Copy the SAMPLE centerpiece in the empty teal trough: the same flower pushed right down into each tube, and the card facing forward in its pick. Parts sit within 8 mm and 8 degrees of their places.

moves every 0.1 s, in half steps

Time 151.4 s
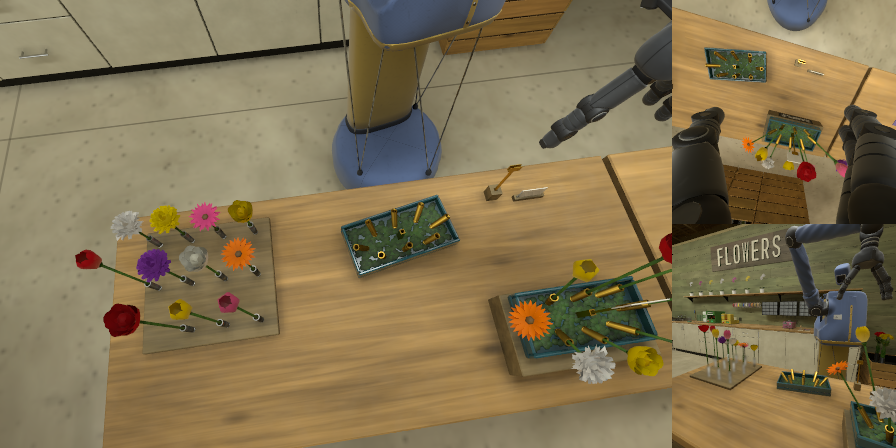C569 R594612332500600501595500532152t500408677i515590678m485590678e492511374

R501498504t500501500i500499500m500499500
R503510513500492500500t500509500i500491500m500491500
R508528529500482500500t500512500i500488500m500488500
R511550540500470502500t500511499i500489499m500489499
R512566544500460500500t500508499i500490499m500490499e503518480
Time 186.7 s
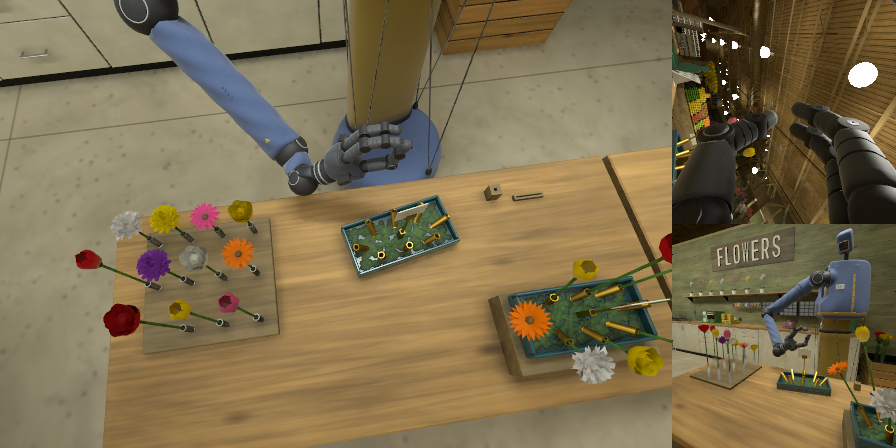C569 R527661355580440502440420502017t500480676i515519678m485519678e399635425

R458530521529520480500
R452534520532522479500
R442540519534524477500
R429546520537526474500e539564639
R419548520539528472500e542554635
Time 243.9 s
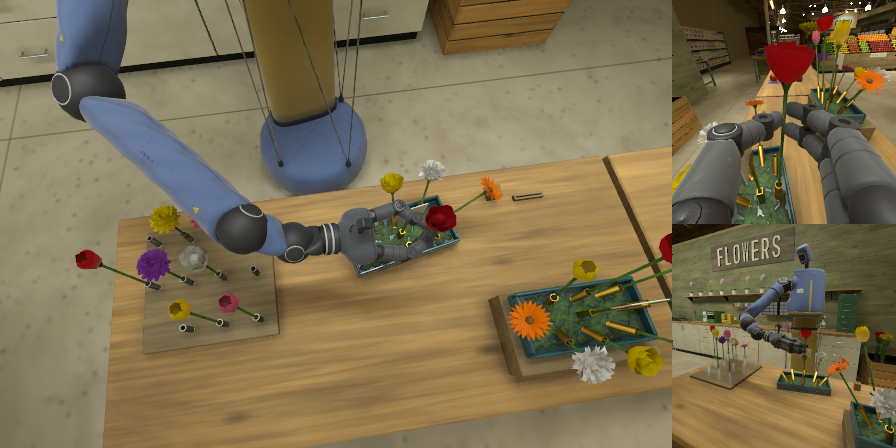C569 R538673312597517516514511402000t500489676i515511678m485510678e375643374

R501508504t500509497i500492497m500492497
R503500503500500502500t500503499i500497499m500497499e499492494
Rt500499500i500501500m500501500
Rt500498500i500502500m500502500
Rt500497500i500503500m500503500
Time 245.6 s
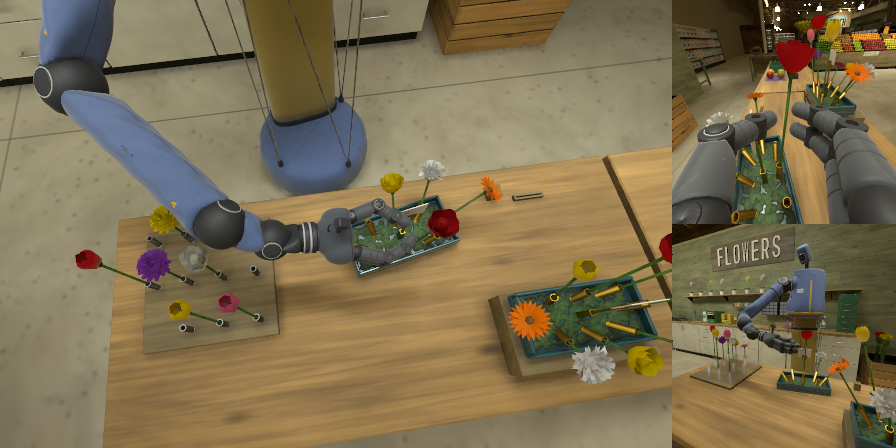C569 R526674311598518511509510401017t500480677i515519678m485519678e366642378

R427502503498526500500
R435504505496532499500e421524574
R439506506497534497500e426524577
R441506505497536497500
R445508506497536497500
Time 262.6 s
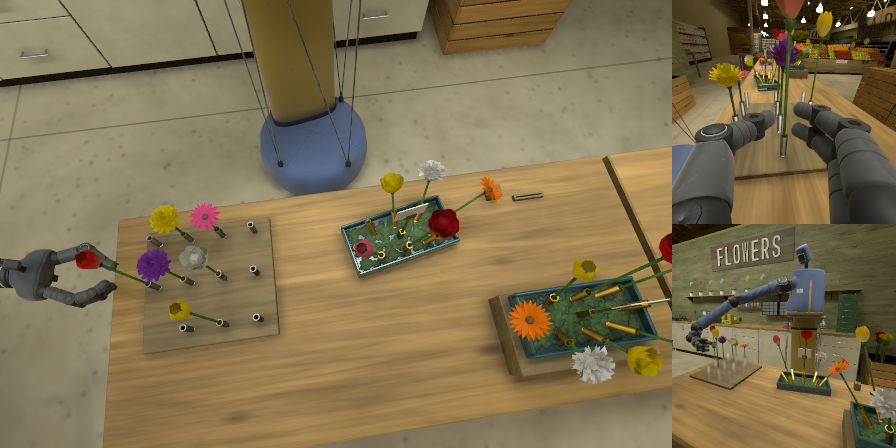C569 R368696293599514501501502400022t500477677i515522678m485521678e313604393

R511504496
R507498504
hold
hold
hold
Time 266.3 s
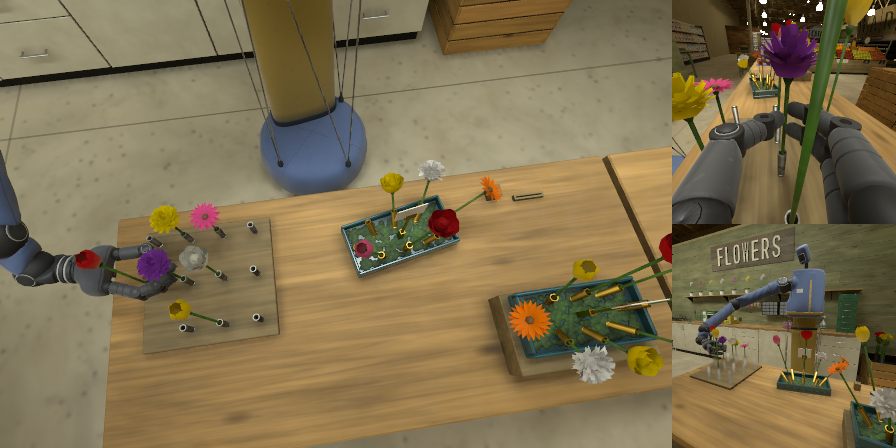C569 R400697296599515500500502400000t500490677i515513679m485513678e313610397

R501492502t500515493i500487495m500490496
R501472502
R501450504
R501440504e480472506
R500436502
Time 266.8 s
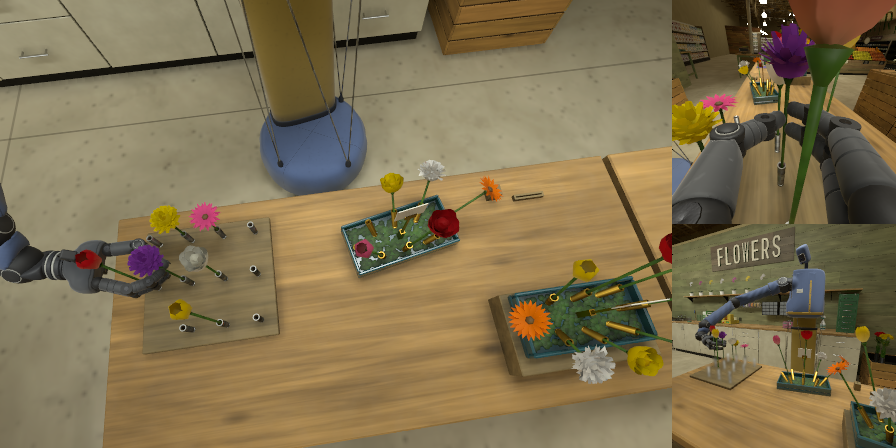C569 R400687296599515500500502400000t500491677i515512678m485512678e309606399

R490438498
R483446494
R478448491
R478444491
R484432496
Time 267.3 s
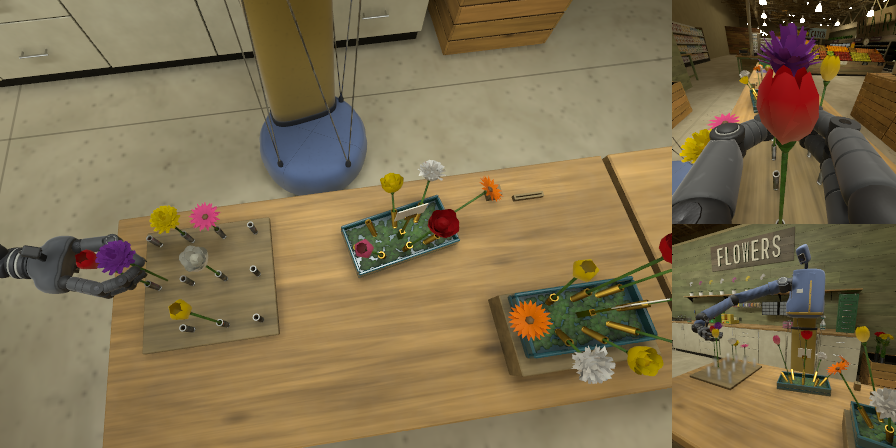C569 R395674293599515500500502400000t500491677i515512678m485512678e304598401

R494420501
R501414504
R501414504
R501414502e486466507
R500418498
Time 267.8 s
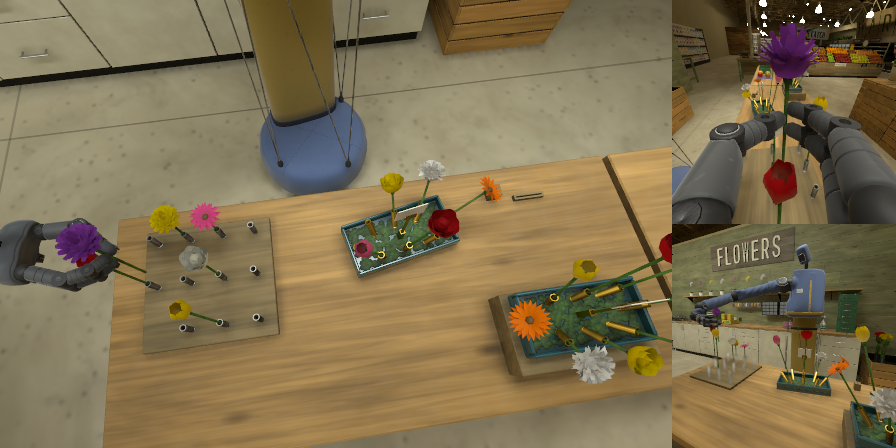C569 R394651293599515500500502400000t500491677i515512678m485512678e298588406

R501434480
R503454460
R504470448
R502480449
R503488472
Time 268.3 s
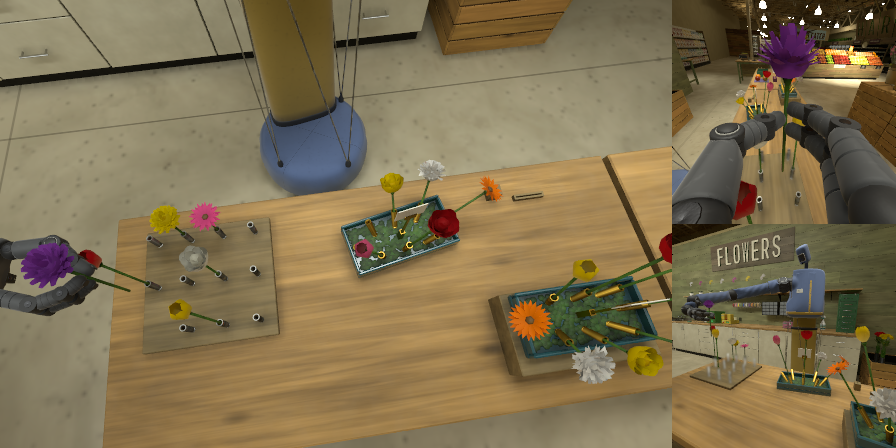C569 R394640280599514501500502400000t500491677i515512678m485512678e302586398

R501492494500500500500
hold
R503496507
hold
hold
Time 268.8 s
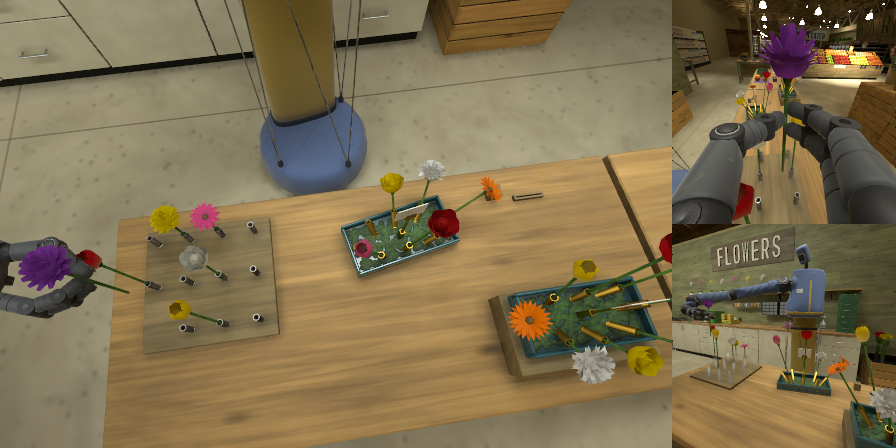C569 R394640280599514501500502400000t500491677i515512678m485512678e303586397

R503498503
R503498503
R503498505
hold
Rt500513494m500490495
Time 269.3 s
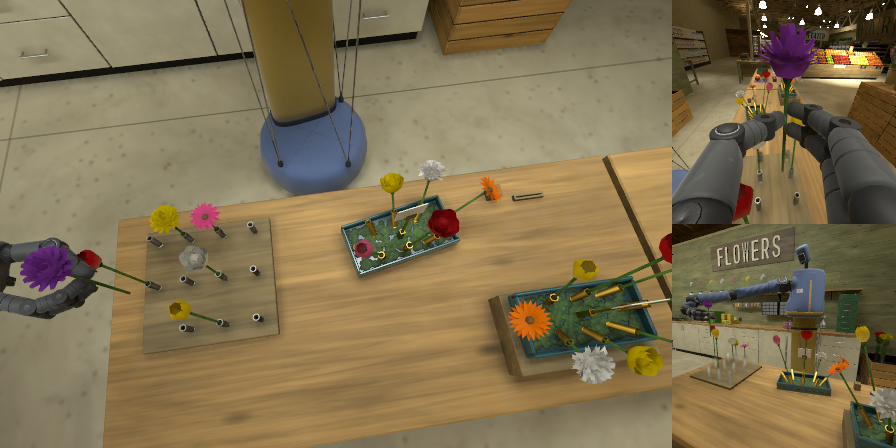C569 R394640280599514501500502400000t500491677i515512678m485512678e303586396

hold
R520494509
R551490518
R570488525502504499500e494518515
R572488527505510497500e488522526
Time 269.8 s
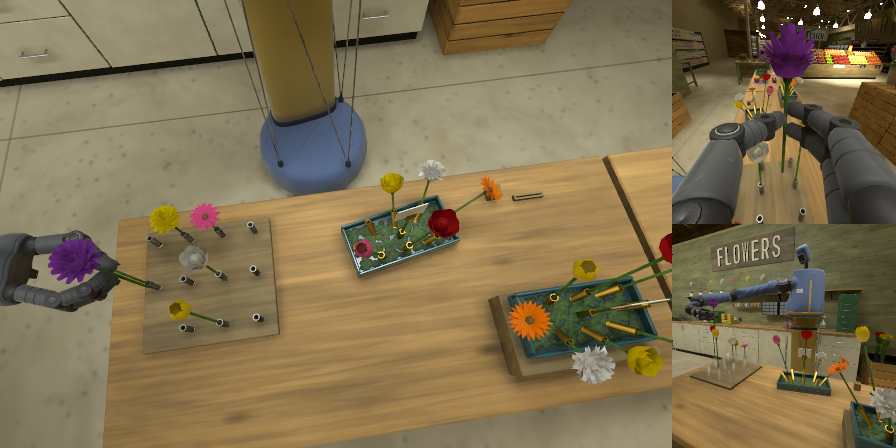C569 R406639283599514499498504400000t500491677i515512678m485512677e302588399

R568486526505512495500e489526528
R566490526506514493500
R568496526506518491500
R571500529509518490500
R576506534511520490500
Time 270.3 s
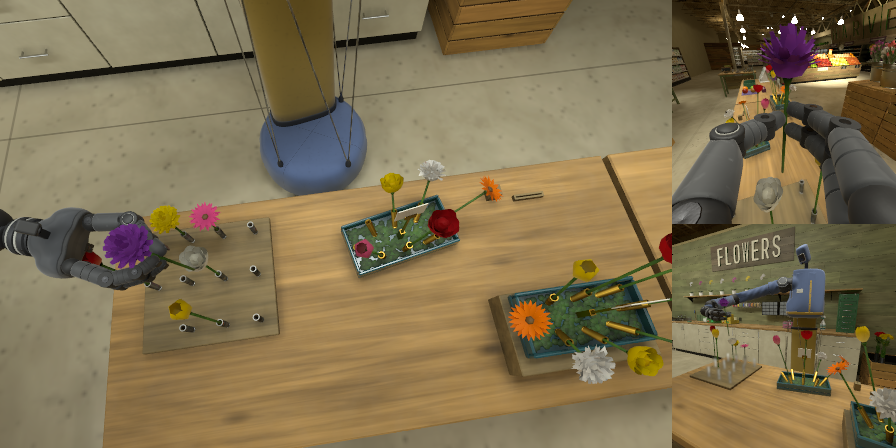C569 R425638290599508486485511402000t500491677i515512678m485512677e299596407

R583522538511524488500e498546533
R584534545511528486500
R584544546514530485500
R583554548514530485500
R583560548514532485500
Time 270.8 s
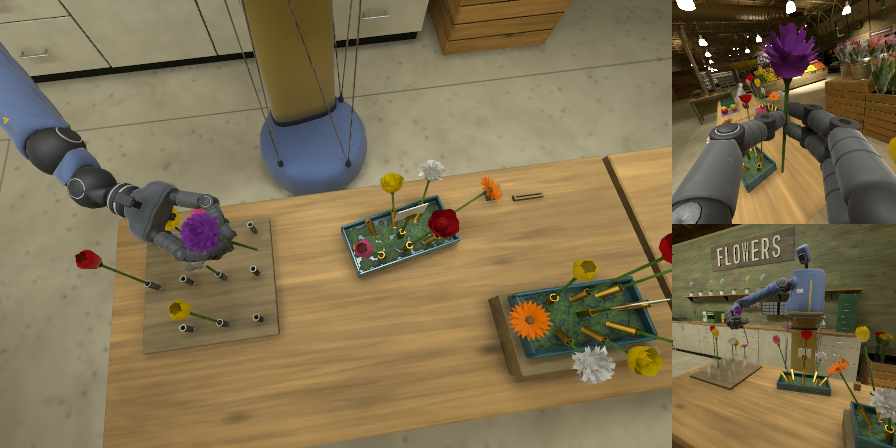C569 R448650301592500461462526411000t500491677i515512678m485512677e301612416

R579564547516532485500e534596537
R577570547516532485500
R574570544513530487500
R576574545513530487500
R575576540513528487500e579616549
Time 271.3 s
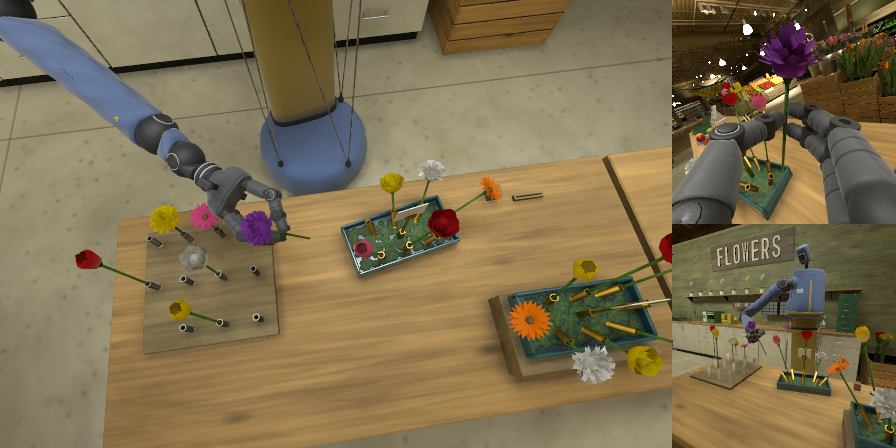C569 R468670312577496437445544429000t500491677i515512678m485512677e315641428

R574578534513526489500e587610547
R574578526511524490500e594604545
R572574519508518494500
R561558512505512495500
R536532504
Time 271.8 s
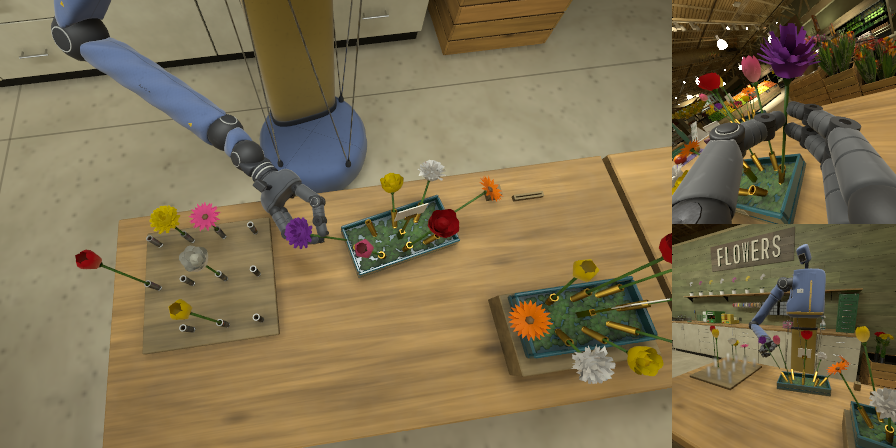C569 R486689316566496425438554443000t500491677i515512678m485512677e339667438

R516514504502502500500
hold
R503498503
hold
hold
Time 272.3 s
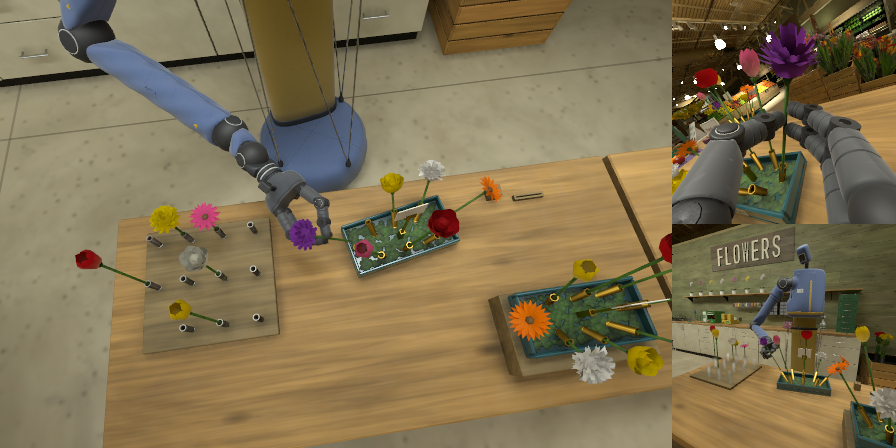C569 R487690316565496424437554443000t500491677i515512678m485512677e341669438

R501498502
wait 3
R500496502
hold
hold
R507496497
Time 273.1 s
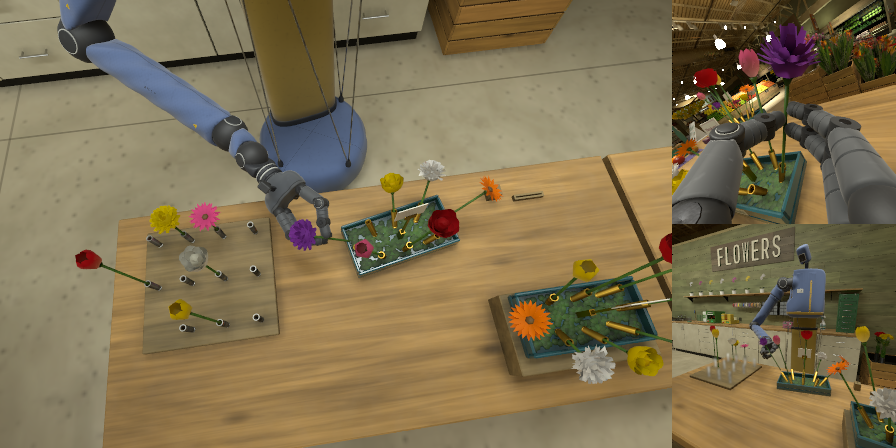C569 R487690316565497424437554443000t500491677i515512678m485512677e341669438

R512498491498502500500
R515498489
R512500493
R508500494
R507498497
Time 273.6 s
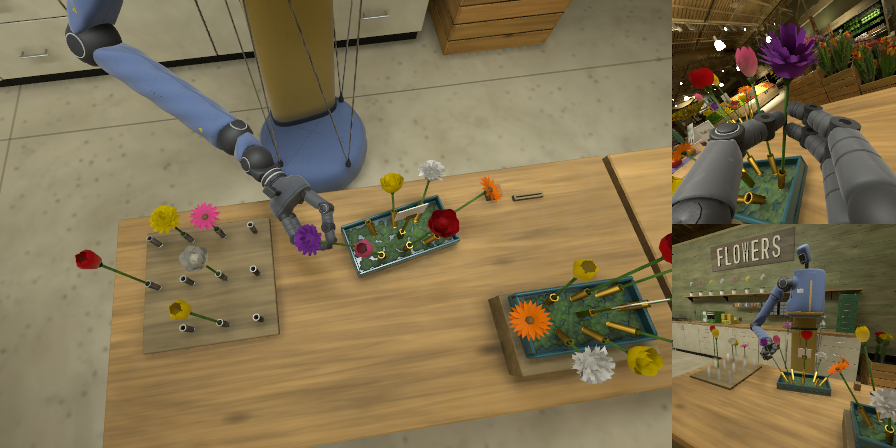C569 R490690313565496424437553444000t500491677i515512678m485512677e345671437

R506500499499502498500
R507504504
R509506506500500500500
R507506504
R503504503
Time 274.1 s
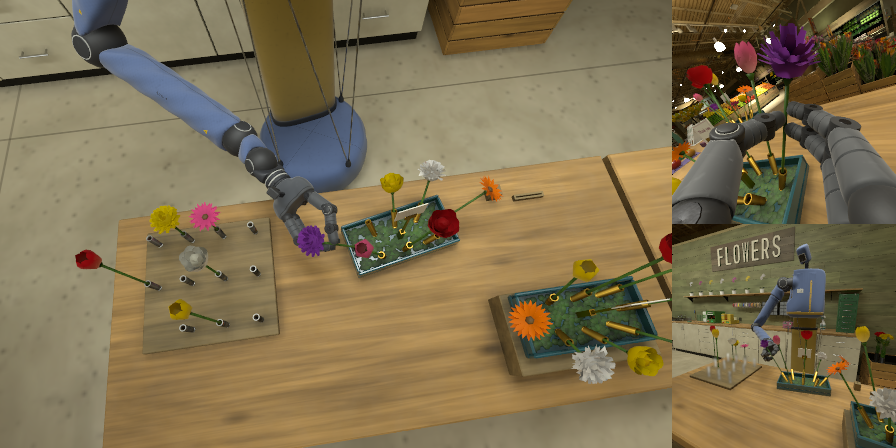C569 R491692313564495424437554444000t500491677i515512678m485512677e347672438

hold
hold
hold
R509510506e503500495
R517522508
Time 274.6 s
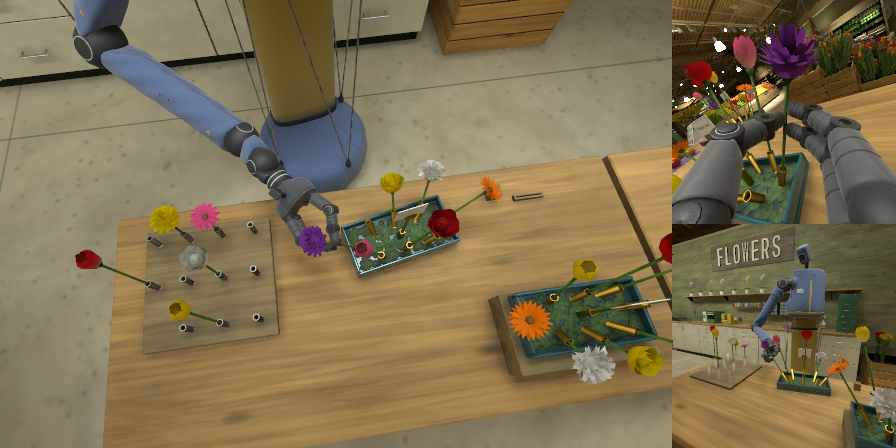C569 R492694314564495424437554444000t500491677i515512678m485512677e348672437

R519526507
R519524508
R520524509
R519524508
R511516507
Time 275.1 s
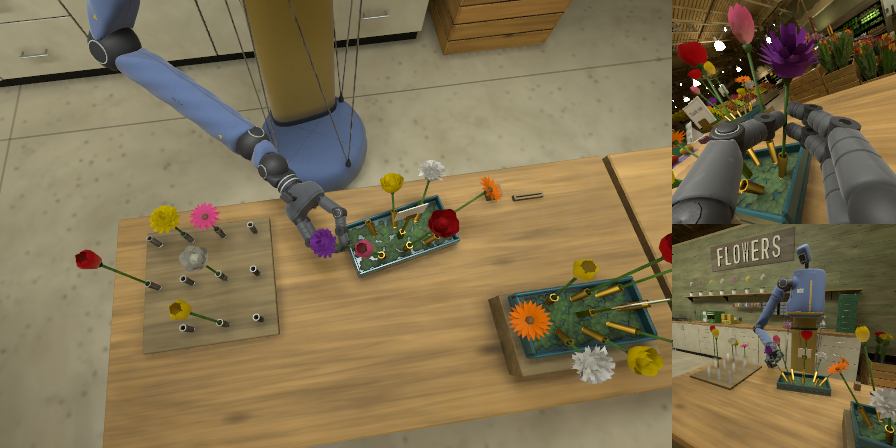C569 R497702315564495424437554444000t500491677i515512678m485512677e354676439

R507506506t500509496i500490496m500492497
Rt500503499i500497499m500497499
Rt500499500i500501500m500501500
Rt500498500i500502500m500502500
Rt500497500i500503500m500503500
Rt500496500i500504500m500504500
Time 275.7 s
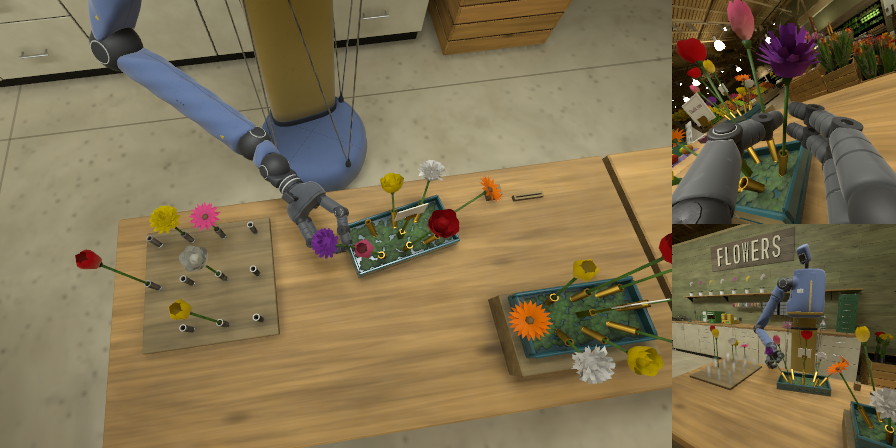C569 R498702315564495424437554444005t500487677i515515679m485515677e355677439

Rt500491499i500506499m500507500
Rm500505500
Rt500495500m500501501
Ri500500501
Ri500499500m500499500
Ri500499500
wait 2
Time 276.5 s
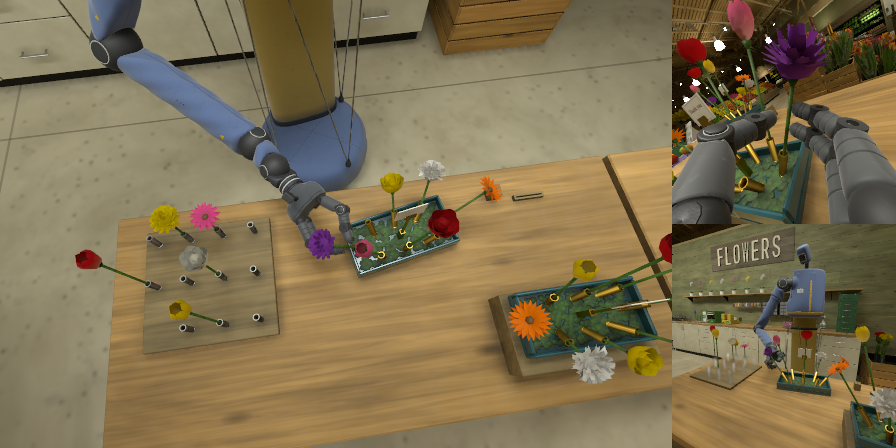C569 R498702315564495424437554444018t500479677i515519678m485519678e355677439

R486502523500498502500
R471506545501498502500e458486521
R458504556501502504500e451484532
R449502560500508508500e451486542
R436498561497514512500e452486554
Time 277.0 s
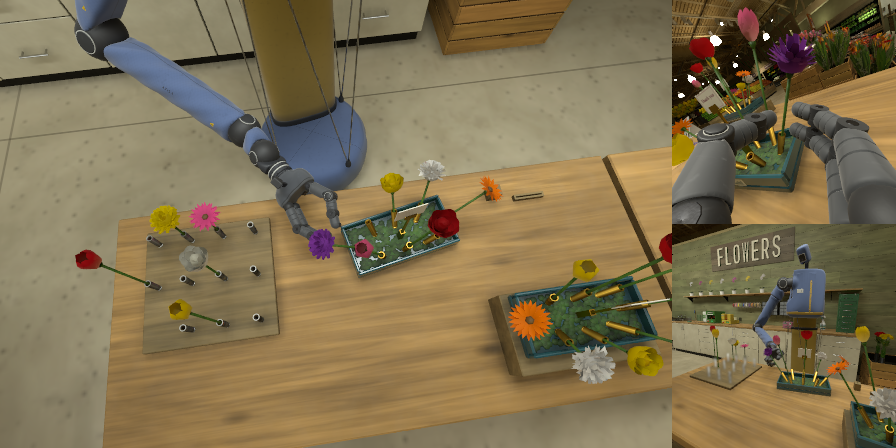C569 R490704324564498423435552445018t500479677i515519678m485519678e344673446

R427494557496520516500e456486564
R420492551495526519500e464488565
R417490546495528521500e470492565
R417492540495528521500e477496562
R418494534493528519500e486498560
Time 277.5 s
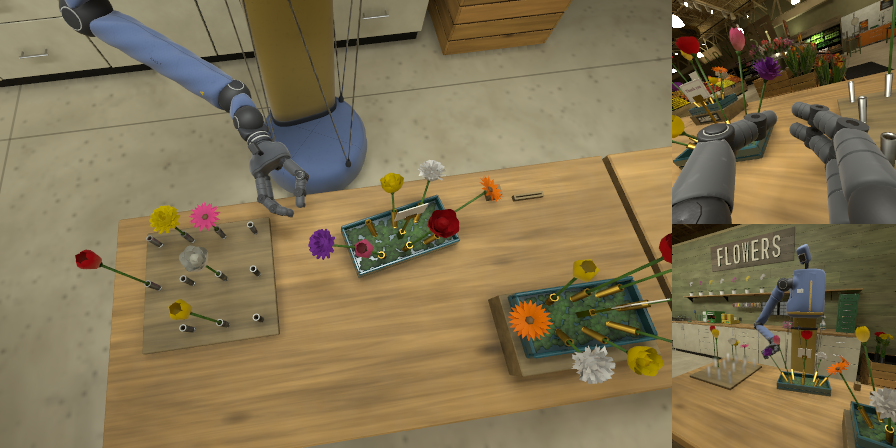C569 R465702340544506410415536461018t500479677i515519678m485519678e334670463

R420496533493528521500e494500558
R419498530495530521500e501504558
R415500527495530521500e503506556
R412502522495530521500e506504553
R410502514495530521500e506504545
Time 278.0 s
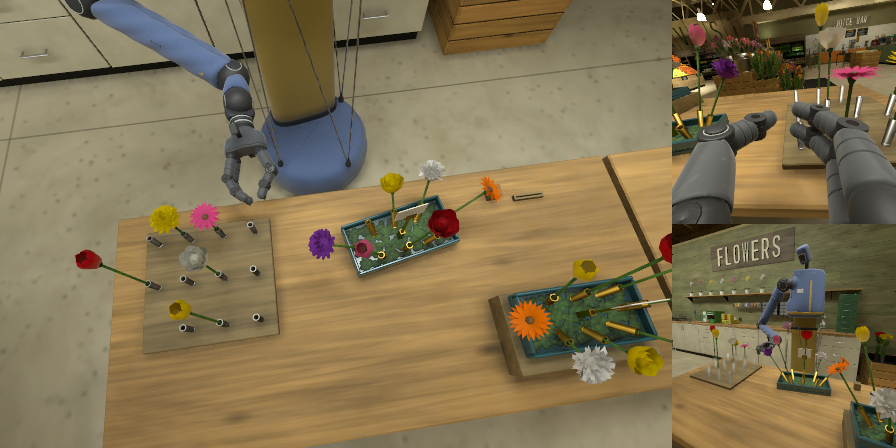C569 R444702346522508403404518480018t500479677i515519678m485519678e332669478

R409500503493528519500e506504534
R415498484494526517500e506504518
R431498469496520516500
R459498474498514510500
R485498486
